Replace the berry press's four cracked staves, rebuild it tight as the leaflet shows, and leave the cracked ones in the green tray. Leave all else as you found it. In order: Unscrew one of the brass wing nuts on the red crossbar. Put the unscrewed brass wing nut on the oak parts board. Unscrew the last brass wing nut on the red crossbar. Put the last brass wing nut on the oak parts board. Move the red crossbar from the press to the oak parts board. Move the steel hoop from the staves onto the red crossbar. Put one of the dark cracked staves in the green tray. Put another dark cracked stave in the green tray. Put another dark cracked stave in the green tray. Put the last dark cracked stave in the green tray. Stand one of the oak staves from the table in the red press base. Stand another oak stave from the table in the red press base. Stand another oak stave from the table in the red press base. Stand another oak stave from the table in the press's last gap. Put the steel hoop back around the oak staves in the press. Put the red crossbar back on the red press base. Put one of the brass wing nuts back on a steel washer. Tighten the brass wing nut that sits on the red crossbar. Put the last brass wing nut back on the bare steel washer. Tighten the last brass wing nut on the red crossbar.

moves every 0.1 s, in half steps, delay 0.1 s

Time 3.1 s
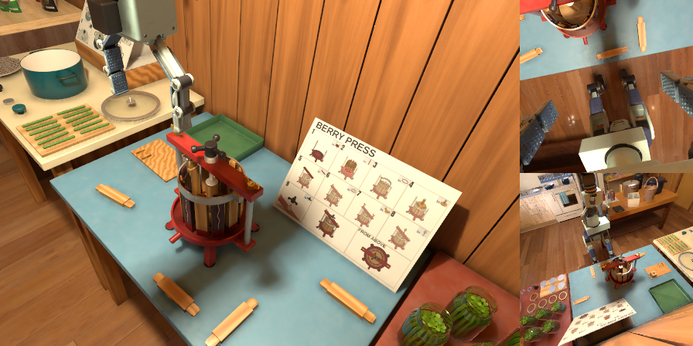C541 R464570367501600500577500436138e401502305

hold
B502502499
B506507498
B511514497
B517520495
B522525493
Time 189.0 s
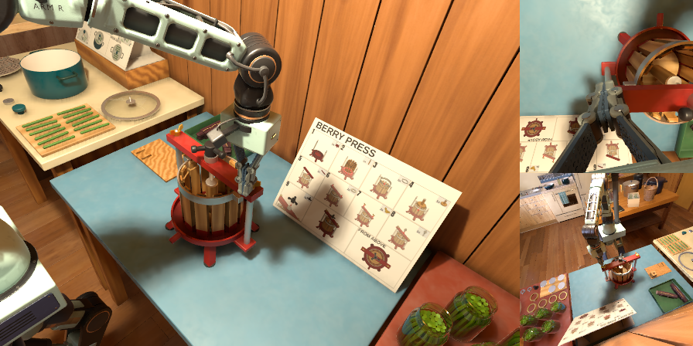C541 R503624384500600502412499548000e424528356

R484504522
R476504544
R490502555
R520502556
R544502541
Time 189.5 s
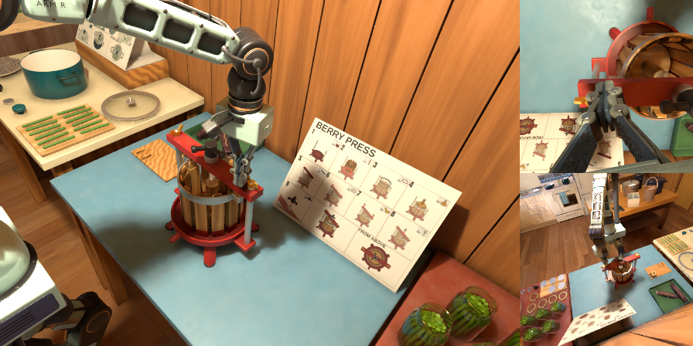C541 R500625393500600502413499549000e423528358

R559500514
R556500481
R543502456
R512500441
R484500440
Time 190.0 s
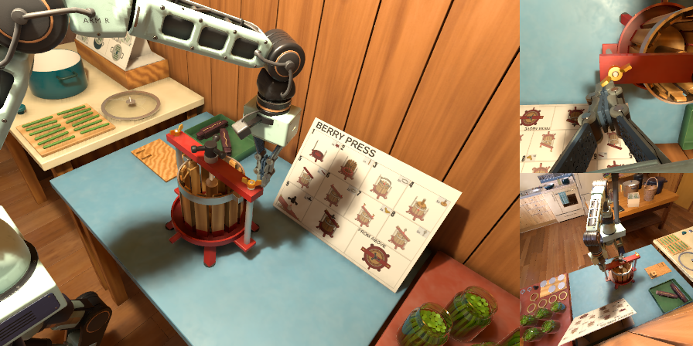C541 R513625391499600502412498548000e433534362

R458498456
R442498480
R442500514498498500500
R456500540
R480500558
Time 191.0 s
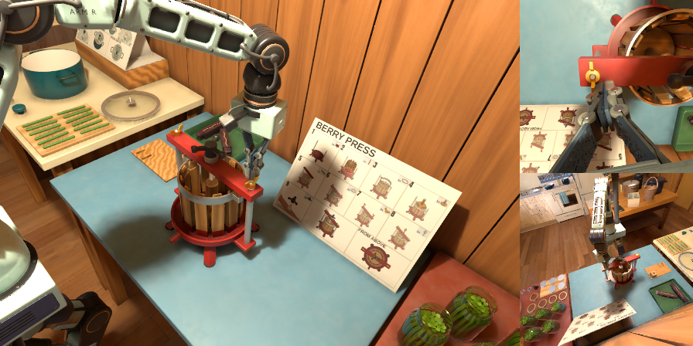C541 R508625397500600502412499548000e429532363

R522500444
R494500439
R464498454
R444498472
R439498506
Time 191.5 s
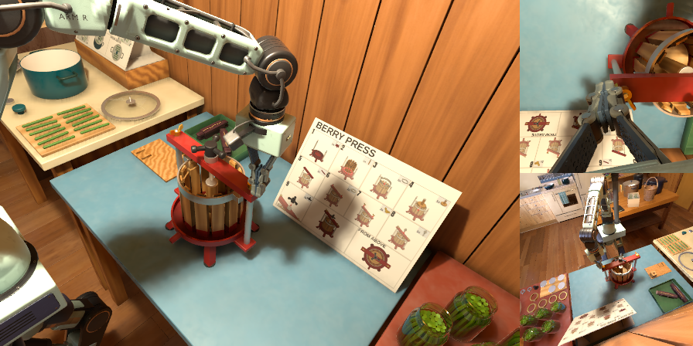C541 R508625384500600502412499548000e429531357

R448500533
R475500554
R504500561
R533502550
R551502531
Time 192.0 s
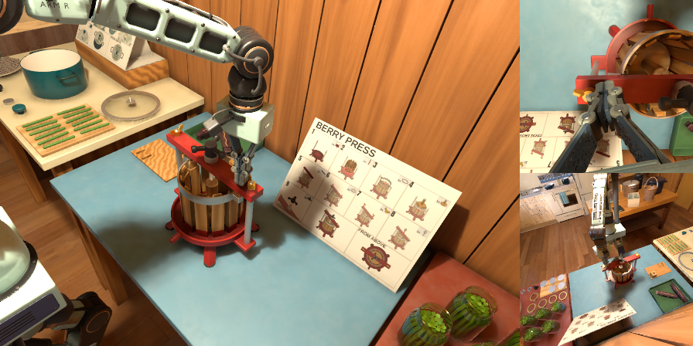C541 R501625395500600502412499548000e423528359

R560500498
R553500469
R529500447
R502500440
R471500449
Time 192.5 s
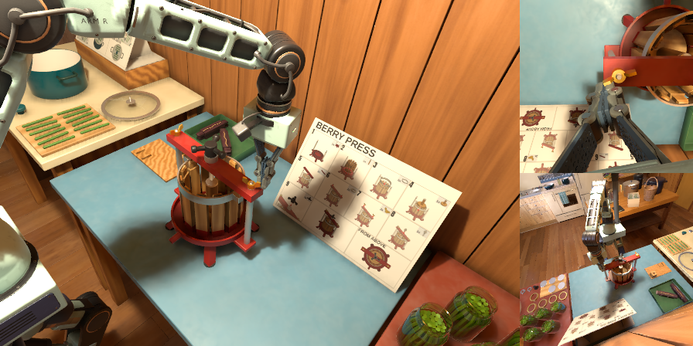C541 R513625390500600502412499548000e433533361

R449500465
R442498496
R445498525
R465500551
R492500561
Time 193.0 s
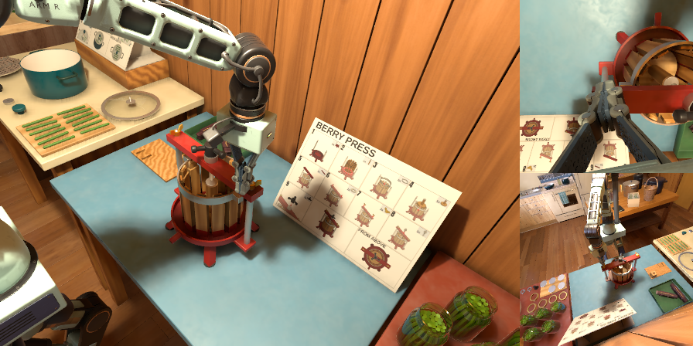C541 R500625387501600502412499548000e422527356

R525502555
R548502539
R560500508
R556500481e543522496
R536500480
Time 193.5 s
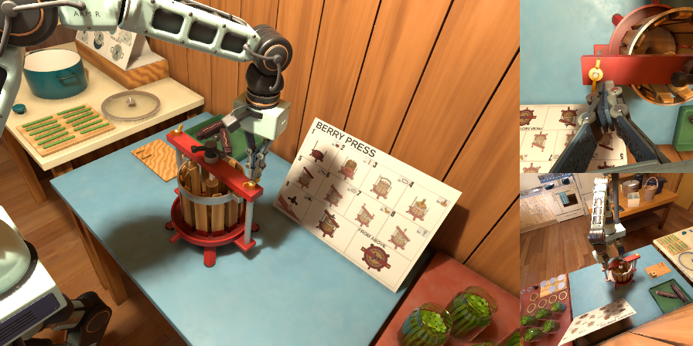C541 R509625396500600501412499548000e430532363

R513500491
hold
hold
R503500472
R499500446
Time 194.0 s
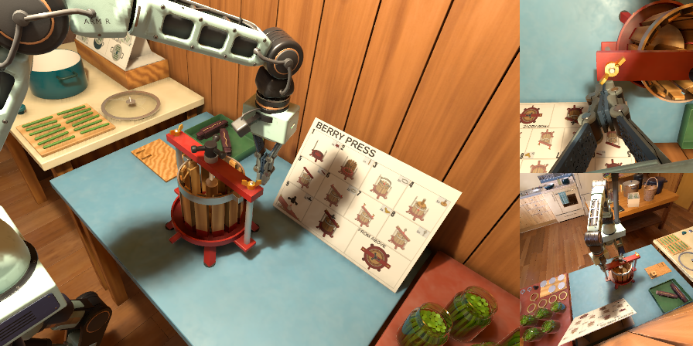C541 R512625394500600502412499548000e433534361

R478500441
R458500454
R452498481
R457500504
R466500521
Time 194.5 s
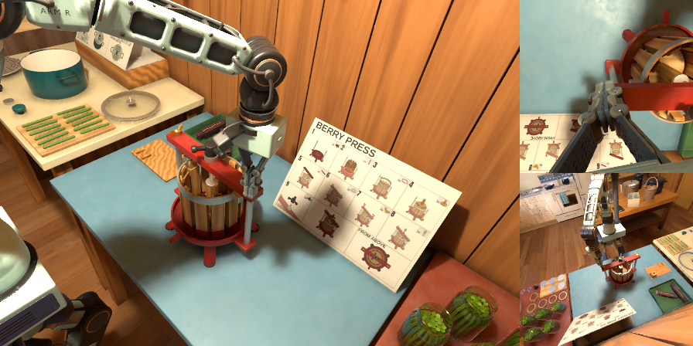C541 R505625383501600502412500548000e426529356

R471500525
R478500522
hold
hold
hold
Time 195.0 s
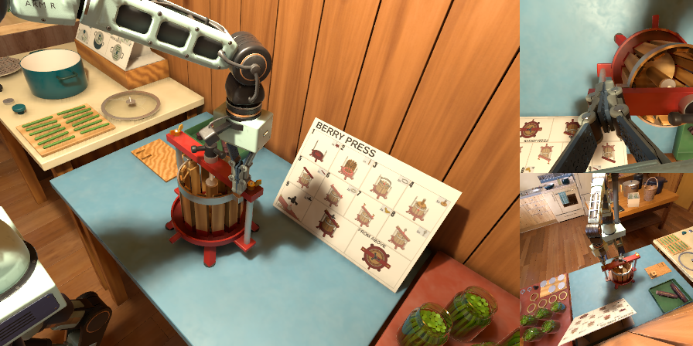C541 R500625386500600501412500548000e422527356

R500500516
R498500520
R498500522
hold
hold
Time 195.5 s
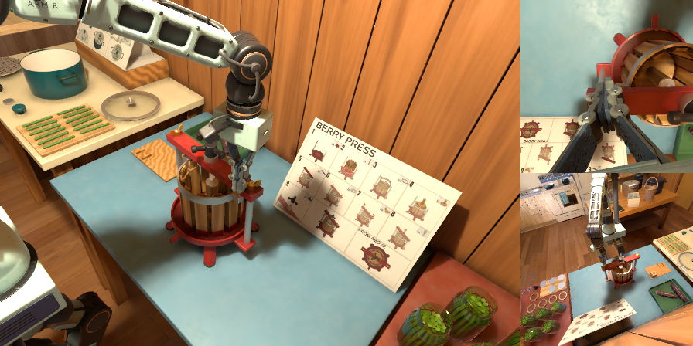C541 R499625387500600500413500548000e422527356

R506496501
R514494485
R514492483
hold
hold
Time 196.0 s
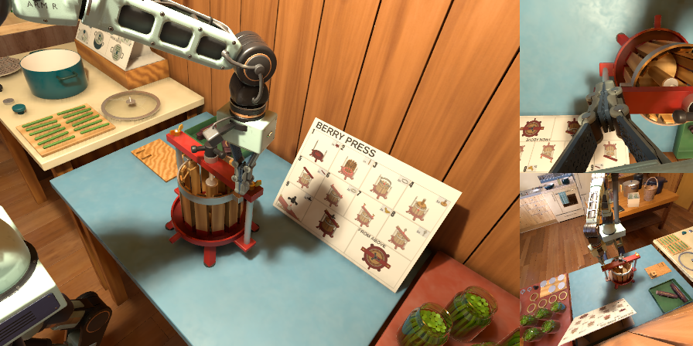C541 R501624385500600502412499548000e422527356

hold
R502474500
R500448500500500500510
R495440493
R489444489500500500534
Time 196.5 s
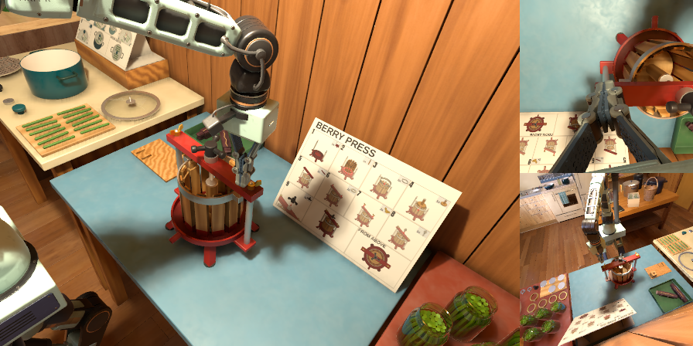C541 R501616385500600502412499548001e421526355

R483450484502500500500
R478456482502500500539
R476460481
R478462484500500500535
R479464486
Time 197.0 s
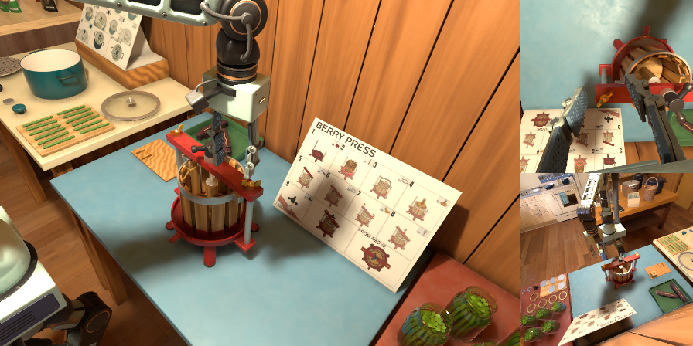C541 R496603380501600503412499548059e413523351

R477466486500500502537
R479464486
R479464486
R480468484
R482474482498500502500
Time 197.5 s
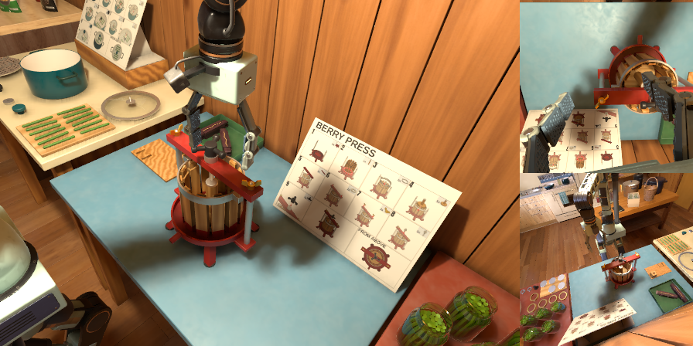C541 R490593376500600503412499548100e406521348

R489486487
R496496496498500500500
hold
R500500502
hold
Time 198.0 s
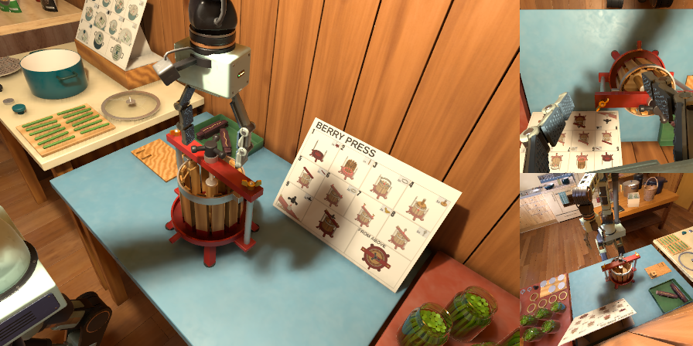C541 R487591374500600502412499548100e403520347

hold
hold
hold
hold
hold
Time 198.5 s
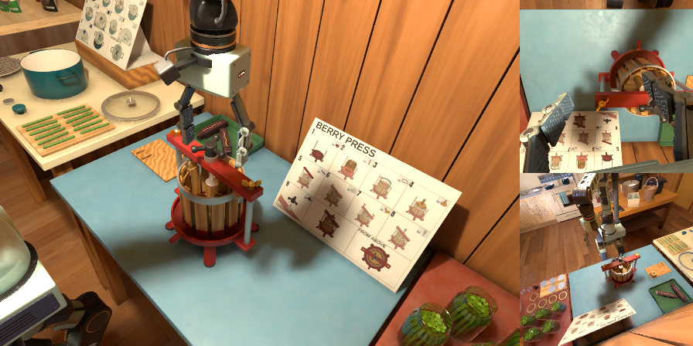C541 R488591374500600502412499548100e404520347

hold
hold
hold
hold
hold
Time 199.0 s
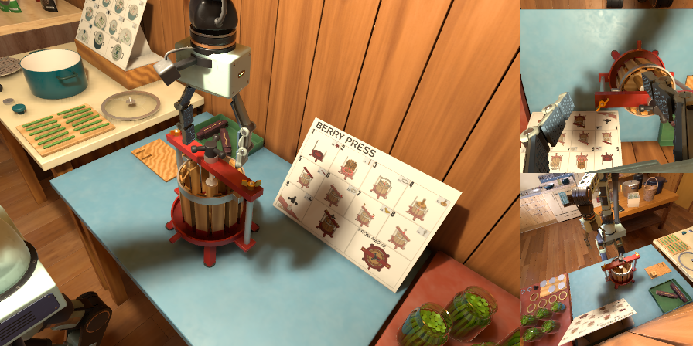C541 R488591374500600502412499548100e404520347

done
